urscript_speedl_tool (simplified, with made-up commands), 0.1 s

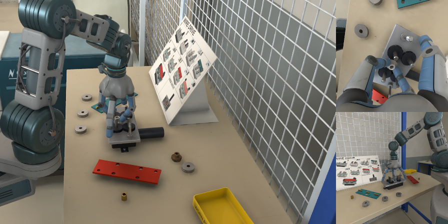R -130 696 1030, 0 100 0, 99 0 -14, 14, tips 0 -17 157, 98 0 155, 0 16 158, -98 0 155. Base. Camera 773, 3 54 84, 100 -6 0

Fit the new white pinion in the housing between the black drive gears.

speedl(in_tool([0.000, 0.000, 0.000, 0.00, 0.00, 0.00]), a=5)
rq_move(221)
set_thumb([0.000, -0.028, 0.001])
set_index([0.040, 0.000, -0.020])
set_middle([0.000, 0.031, 0.003])
set_ring([-0.040, 0.000, -0.020])
set_base([0.000, 0.000, 0.00])
